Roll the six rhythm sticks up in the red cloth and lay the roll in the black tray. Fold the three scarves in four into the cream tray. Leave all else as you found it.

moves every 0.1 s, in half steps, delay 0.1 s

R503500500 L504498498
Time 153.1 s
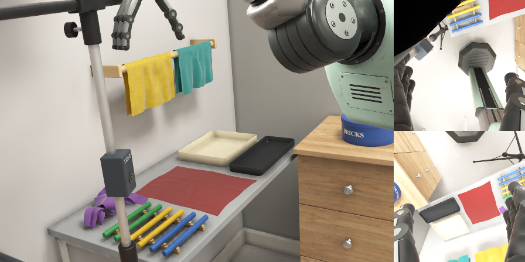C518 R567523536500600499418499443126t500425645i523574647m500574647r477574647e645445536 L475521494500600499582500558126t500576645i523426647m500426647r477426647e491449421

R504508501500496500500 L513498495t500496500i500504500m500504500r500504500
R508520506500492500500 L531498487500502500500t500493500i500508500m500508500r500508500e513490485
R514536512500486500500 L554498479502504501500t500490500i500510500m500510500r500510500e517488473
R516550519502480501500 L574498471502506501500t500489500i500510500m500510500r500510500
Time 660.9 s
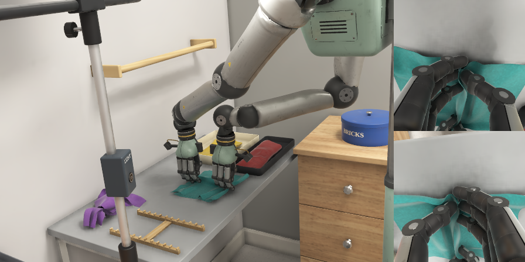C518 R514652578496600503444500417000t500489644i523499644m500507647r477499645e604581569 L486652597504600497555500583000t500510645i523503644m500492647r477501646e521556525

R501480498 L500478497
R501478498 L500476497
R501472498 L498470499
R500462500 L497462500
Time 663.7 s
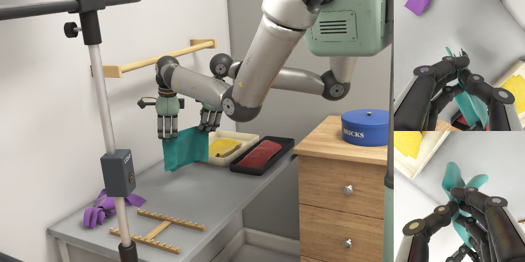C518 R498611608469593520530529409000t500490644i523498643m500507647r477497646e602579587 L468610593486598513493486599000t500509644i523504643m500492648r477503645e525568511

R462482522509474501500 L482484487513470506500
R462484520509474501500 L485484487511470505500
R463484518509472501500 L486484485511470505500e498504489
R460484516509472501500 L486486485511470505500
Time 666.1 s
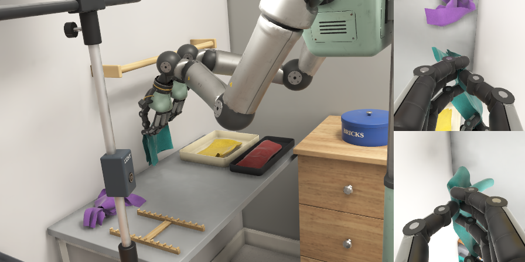C518 R466602616456589510579544456000t500490644i523497643m500507647r477497646e576568587 L456601584462591518428459556000t500509644i523504643m500491648r477504645e519569504

B500500493
B500500480
B500500465
B500500452
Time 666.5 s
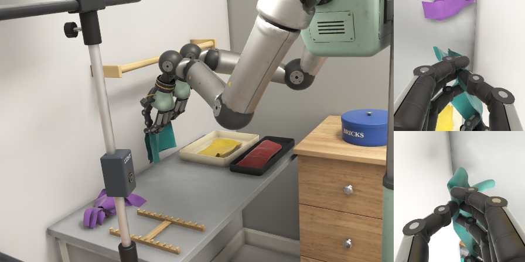C518 R470602621457589512577543453000t500490644i523497643m500507647r477497646e578568588 L459601590463591520430459558000t500509644i523504643m500491648r477504645e519569506

B500500441
B500500434
B500500430
B500500429
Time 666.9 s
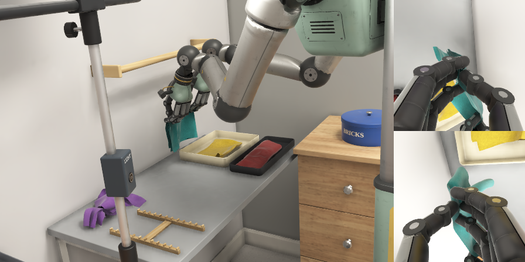C518 R493602644459589519567543440000t500490644i523497643m500507647r477497646e591568591 L476601615467591526442459570000t500509644i523504643m500491648r477504645e519569520

B500500431
B500500438
B500500448
B500500461
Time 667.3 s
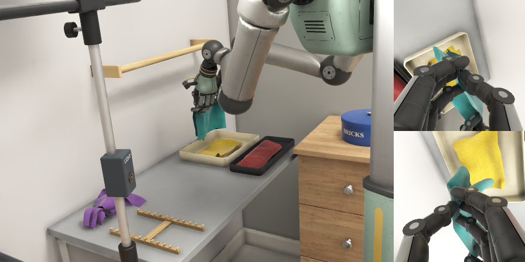C518 R521602664464589527553543427000t500490644i523497643m500507647r477497646e607568591 L499601638473591532458459581000t500509644i523504643m500491648r477504645e523569537

B500500475
B500500490
hold
hold
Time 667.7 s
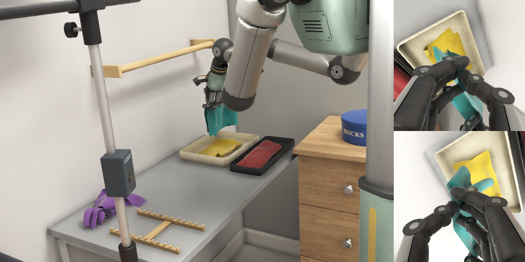C518 R531602668466589529548543424000t500490644i523497643m500507647r477497646e614568591 L507601645475591534463459583000t500509644i523504643m500491648r477504645e525569544

hold
hold
hold
R501498498
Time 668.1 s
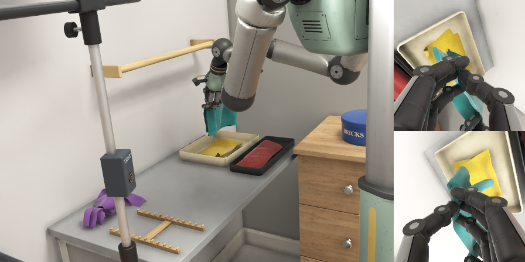C518 R531602668466589529549543424000t500490644i523497643m500507647r477497646e614568591 L507601645475591534463459583000t500509644i523504643m500491648r477504645e525569544

hold
hold
hold
hold
hold
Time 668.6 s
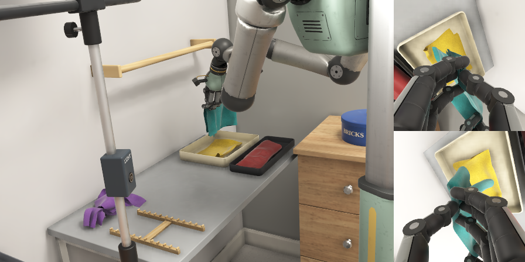C518 R530602668466589529548543424000t500490644i523497643m500507647r477497646e614568591 L507601645475591534463459583000t500509644i523504643m500491648r477504645e525569544

hold
L501498498
R501508498e498508503 L501508498e505508503
R501524498e498524503 L501522498e505524503
R502540497e499536504 L501538496e506538502
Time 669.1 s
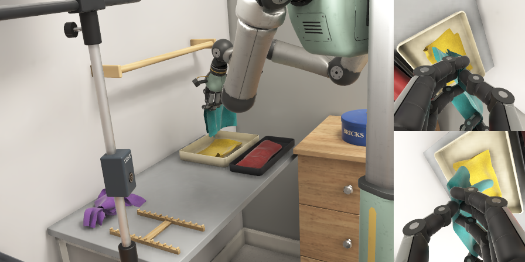C518 R531605668466589529548543424000t500490644i523497643m500507647r477497646e614571591 L507604645475591534463459583000t500509644i523504643m500491648r477504645e525571544

R503548500e502540504 L500548497e512544501
R503546500e500540503 L501548498e512542501
R501540498e498538503 L502540497e506540502
R501538498e498538503 L501538496e503540502
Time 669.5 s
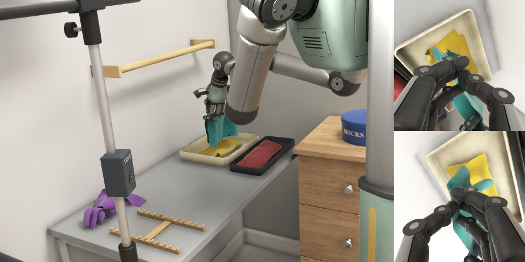C518 R531615668466589529548543424000t500490644i523497643m500507647r477497646e614580591 L507615645475591534463459583000t500509644i523504643m500491648r477504645e527581544

R501534498e497538505 L501534496e500540503
R501522498e495534504 L501522498e491534506
hold
L500498497
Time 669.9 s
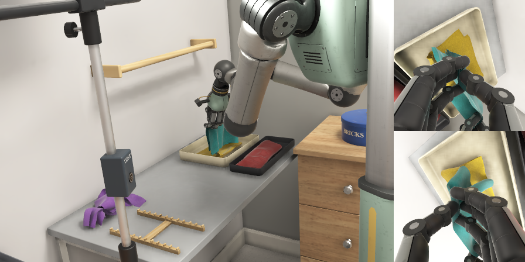C518 R531621668466589529548543424000t500490644i523497643m500507647r477497646e614587591 L507620645475591534463459583000t500509644i523504643m500491648r477504645e525588544

hold
hold
hold
hold
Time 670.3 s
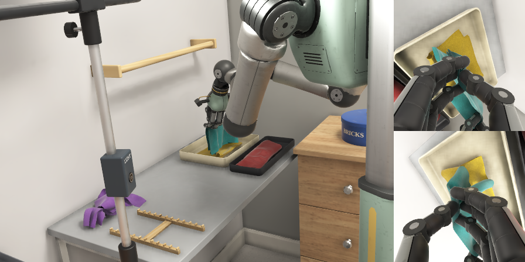C518 R531620668466589529548543424000t500490644i523497643m500507647r477497646e614587591 L507620644475591534463459583000t500509644i523504643m500491648r477504645e525588544

hold
hold
hold
hold
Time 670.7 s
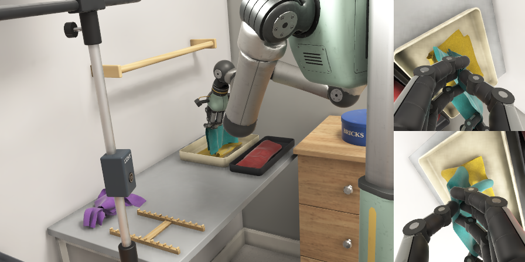C518 R531620668466589529548543424000t500490644i523497643m500507647r477497646e614587591 L507620645475591534463459583000t500509644i523504643m500491648r477504645e525588544

hold
hold
hold
hold
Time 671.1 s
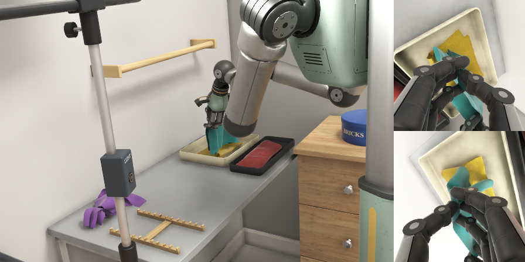C518 R531620668466589529548543424000t500490644i523497643m500507647r477497646e614587591 L507620645475591534463459583000t500509644i523504643m500491648r477504645e525588544

hold
hold
R497498505502498501500 L496496502502498501500
R489496512503496502500 L490496508502496504500
R480494518504494505500e492482526 L485494514503492507500e510488524
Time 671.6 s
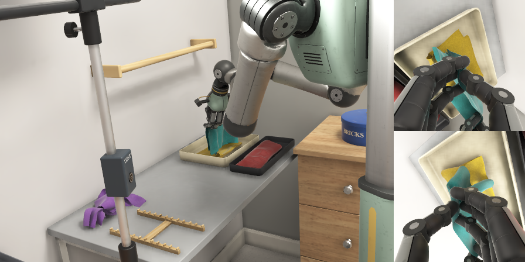C518 R530620669465589529549544425000t500490644i523497643m500507647r477497646e613586592 L506620645474590534462458582000t500509644i523504643m500491648r477504645e525587545

R477492523504492505500e490478532 L481494516504490508500e518484530
R474492526504490505500e490476535 L479494519506490509500e521486529
R474492526505492506500e492474536 L479492519506490509500e524486529
R476492524505492506500 L480494518503490510500e525484527
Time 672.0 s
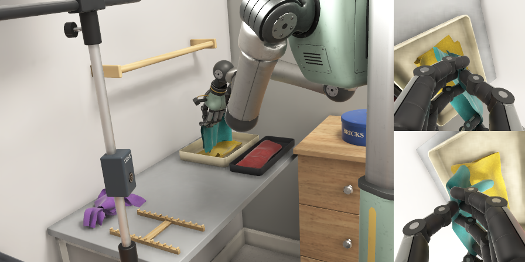C518 R525619674461587529552547429000t500490644i523497643m500507647r477497646e612583597 L502619649467588535459454579000t500509644i523504643m500491648r477504645e528585549

R474492523505492506500 L478494517503490510500e519484525
R473496525505492506500 L480496518506490509500
R473498525507492505500 L477500518504492508500
R473502525507494505500 L478502521503494507500
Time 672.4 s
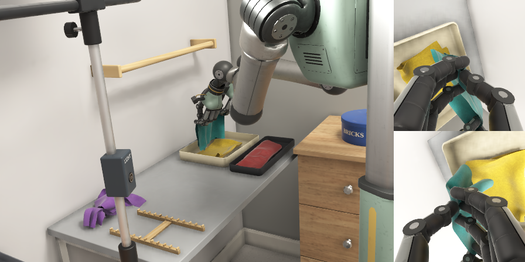C518 R518619680455584530554553435000t500490644i523497643m500507647r477497646e609576604 L497619654458584535457448574000t500509644i523504643m500491648r477504645e532581555

R472506522507496505500e490466535 L477506518503494507500
R472508522507496505500 L479508519503496507500
R475508522507496505500 L480508518503496507500
R477512518508494503500 L481512516503494507500
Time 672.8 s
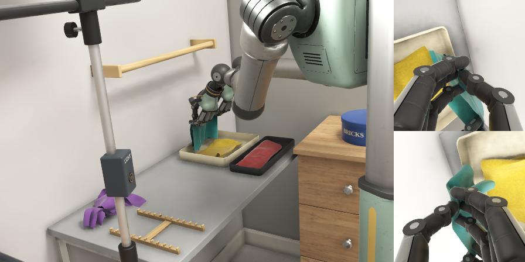C518 R512620685451581532555557439000t500490644i523497643m500507647r477497646e608572609 L492620659453582534457445572000t500509644i523504643m500491648r477504645e533579558

R482516515506494502500e484462526 L488518511504494505500
R499522504506496499500e497478518 L502522501502494501500
R517524493502496497500e508500506 L515524489501494496500
R527520482499496494500 L525518481499498494500
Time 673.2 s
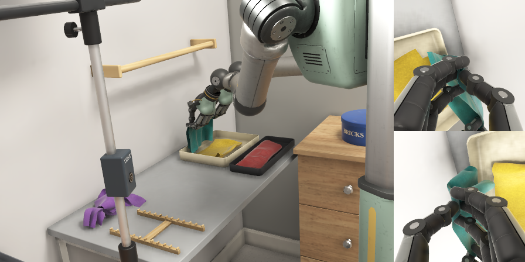C518 R509624689450580534557560444000t500491644i523497643m500507647r477496645e606566613 L489624662449580533455443569000t500509644i523504643m500491648r477504644e535577560

R531514477497498493500 L529516476497500493500
R533512477495500494500 L529512476497500493500
R532512479495502494500 L531512477495500494500
R529514479496500492500 L531514477493500493500e503504495
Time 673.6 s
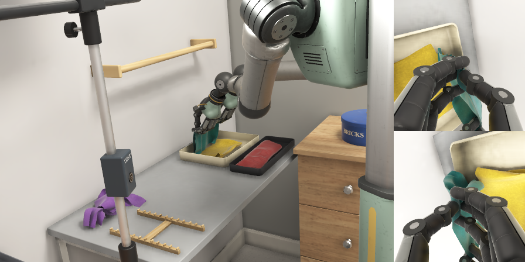C518 R515629685453582531560556444000t500491644i523497643m500507647r477496645e611571611 L495628658453582532452446569000t500509644i523504643m500491648r477504644e538580558

R528516481494500491500 L528516478496500492500e500506493
R528520481492500490500 L524520480494500491500e499506494
R525520481492500490500 L525522481492500490500e501502498
R524524483492500490500 L523524482492500490500e500502497
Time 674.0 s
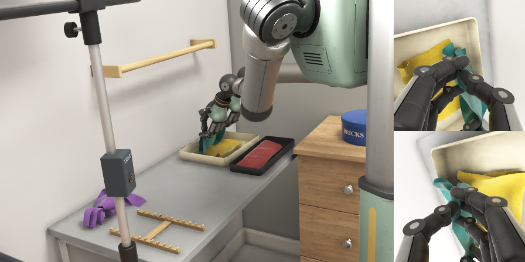C518 R521633681458586528564550441000t500491644i523497643m500508647r477496645e613574610 L502633654458586528449452571000t500509644i523504643m500491648r477504644e538581556

R523526485492500490500 L522524483494500488500e502502497
R522528483492500490500 L522526483494500488500e502502497
R520526485494500488500 L520528485492500490500e504502498
R519528484494500488500 L519530484492502490500e501502498
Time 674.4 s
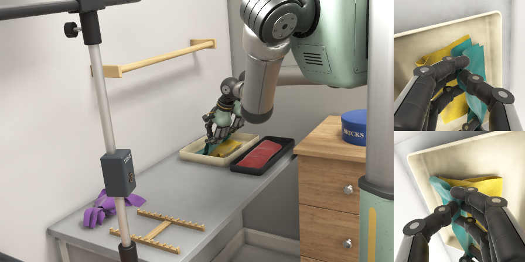C518 R526639677465591523567541439000t500491644i523497643m500508647r477496645e613575609 L507639650465591523445460574000t500509644i523504643m500491648r477504644e539582554

R516528487494500488500 L518530485492502487500e500502497
R514524490494500491500 L511522488492502490500e498500499
R509516491495500494500 L507516490495502494500e499500502
R505506493
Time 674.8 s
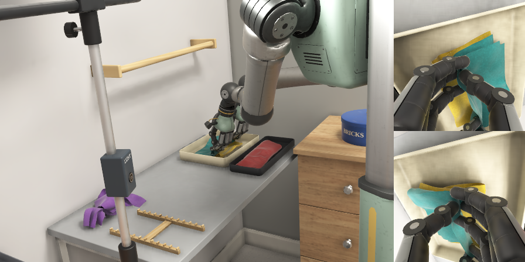C518 R530646675473595517571532437000t500491644i523497643m500508647r477496645e611573610 L511646648473595517443470577000t500509644i523504643m500491648r477504644e538583553

R502498497 L502500497
hold
hold
hold
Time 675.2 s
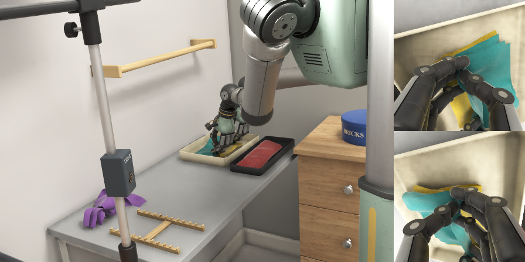C518 R530646674474595517571531436000t500491644i523497643m500508647r477496645e611573610 L511646647474595517443471577000t500509644i523504643m500491648r477504644e538584553

hold
L498496496
hold
hold
L500498497
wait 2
R502500497t500509496i500502501m500491497r500499499 Lt500489494i500498500m500510495r500501499
Rt500500499i500511503m500501498r500510501 L502500497t500499498i500488502m500500498r500490501
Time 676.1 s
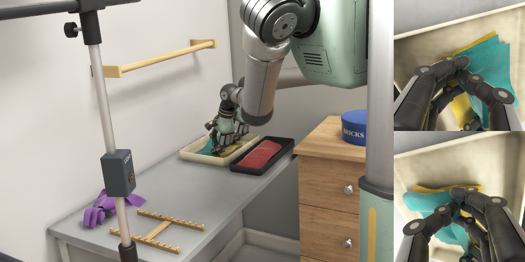C518 R530647674474595517571531436000t500491644i523497643m500508647r477496645e611573610 L511646647474595517443471577000t500509644i523504643m500491648r477504644e538584553

R504502498t500489501i500520503m500511499r500519501 L502502497500502500500t500511501i500481503m500490499r500483502
Rt500485501i500516502m500514499r500523501 L502502497t500515501i500477503m500488499r500480502
R502500497i500517501m500513500r500518501 Lt500517501m500487499r500484501
R501498496t500492501i500510501m500507500 Lt500509501m500493500r500488501
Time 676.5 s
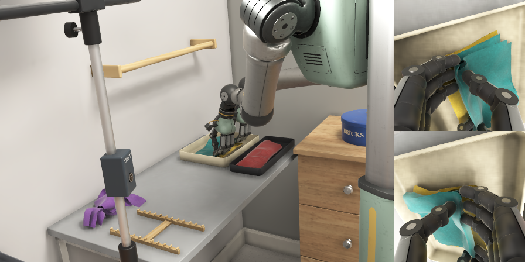C518 R531647674474595517571531436018t500482644i523514646m500518646r477514646e612573610 L511647647474595517444471578018t500518645i523485646m500482646r477487646e539584553

Lt500504500
Rr500502500 Li500498500r500496500
hold
Lm500501500
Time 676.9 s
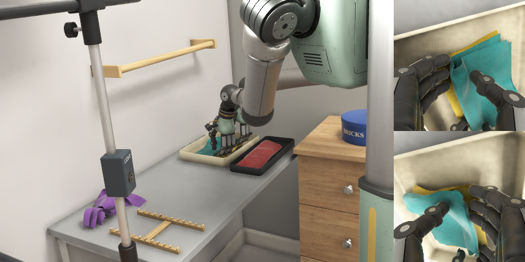C518 R531647674474595517571531436028t500477645i523522647m500522646r477522647e612574609 L511647647474595517444471578029t500524645i523478647m500477646r477479647e539584553

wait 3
R502490497 L501490496500504500500
R504482498 L501484496499506502500
R504476498 L499476494499506502500e500492507
R504472501 L499470494496508502500e502490511
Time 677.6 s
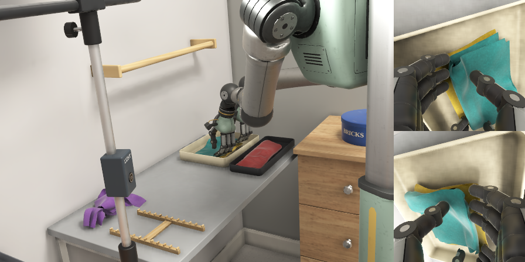C518 R531645674474595517571531436028t500477645i523522647m500522646r477522646e612574609 L511645647474595517447471579028t500524645i523478647m500478646r477478646e538584552

R504466501 L500466493496514502500e496492509
R506468502500502500500 L499468492497518505500
R504468501 L497466493495520507500
R506468499500502503500 L497468493494522505500
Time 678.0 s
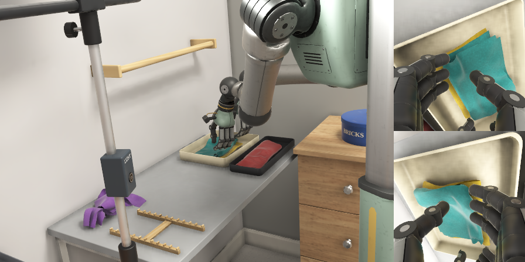C518 R532639675474595517570531436028t500477645i523522647m500522646r477522646e613574609 L511638646474595518457472586028t500524645i523478647m500478646r477478646e535584552

R506468502500502503500 L497468493494522505500
R506468502502502501500e497502498 L497468490495520507500
R505466503502502501500e495502497 L499466492495520507500
R504468501500502503500 L497468493497520505500
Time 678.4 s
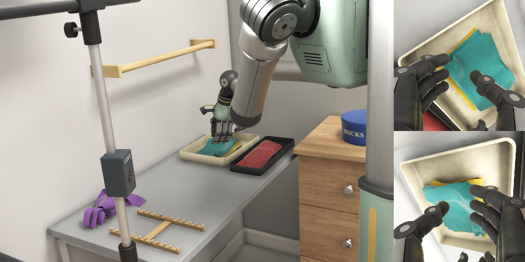C518 R533633676473594518569533435028t500477645i523522647m500522646r477522646e613575608 L510632645472594518471474592028t500524645i523478647m500478646r477478646e529584551

R504472501 L497472493497516505500
R503482500 L499480494496512502500
R501490498
hold
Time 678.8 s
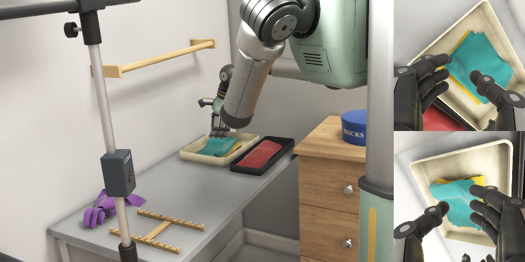C518 R533627676471594519568534435028t500477645i523522647m500522646r477522646e612576608 L510627644472594519484476596028t500524645i523478647m500478646r477478646e524583550

hold
hold
B500500504
B500500514
B500500529
